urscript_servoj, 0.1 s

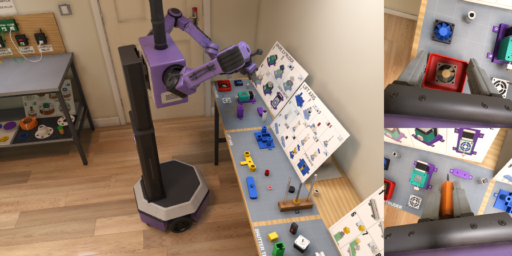R joints 138 38 47 120 79 58 44, 506 -115 234, 44 13 -89, 28 -96 0, 20. L joints 106 59 56 126 37 65 54, 494 193 99, 49 -8 -87, -15 -99 0, 70. Torso joints 755. Base. Camera -204 -1418 1119, 20 74 -64, 95 -30 -5
servoj([2.4163, 0.6556, 0.8253, 2.0975, 1.3801, 1.0127, 0.7615]) # right
rq_move(200) # right
servoj([1.8577, 1.0248, 0.9708, 2.2063, 0.6391, 1.1384, 0.9436]) # left
rq_move(66) # left
set_torso([0.755])
set_base([0.000, 0.000, 0.0000])

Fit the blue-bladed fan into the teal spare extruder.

servoj([2.4157, 0.6549, 0.8257, 2.0960, 1.3813, 1.0129, 0.7600]) # right
rq_move(255) # right
servoj([1.8326, 0.9467, 1.0052, 2.0043, 0.7978, 1.0289, 0.8035]) # left
set_base([0.000, 0.000, 0.0001])
